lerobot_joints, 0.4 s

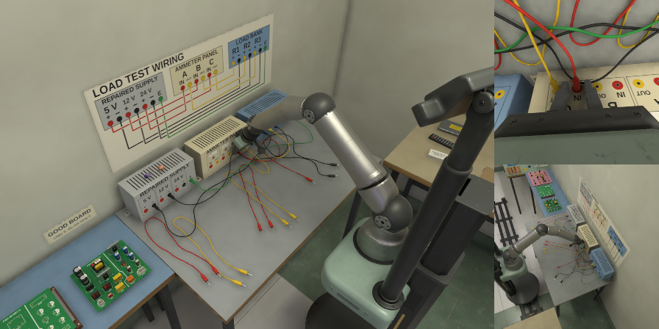R joints 1 47 -6 86 20 18 -22, 741 -52 860, 50 0 -87, 0 100 0, 26. Torso joints 490. Base. Camera -112 799 1868, 51 -54 -67, -73 -68 -1
{"j1.pos": 1.1, "j2.pos": 47.0, "j3.pos": -5.8, "j4.pos": 86.2, "j5.pos": 20.4, "j6.pos": 17.9, "j7.pos": -21.6, "grip.pos": 24, "t1.pos": 489.9, "forward.pos": 0.0, "left.pos": 0.0, "turn_left.pos": 0.0}

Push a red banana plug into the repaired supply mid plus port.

{"j1.pos": -0.3, "j2.pos": 43.2, "j3.pos": -7.6, "j4.pos": 90.5, "j5.pos": 20.6, "j6.pos": 17.4, "j7.pos": -19.8, "grip.pos": 24, "t1.pos": 489.9, "forward.pos": 0.0, "left.pos": 0.1, "turn_left.pos": 0.0}
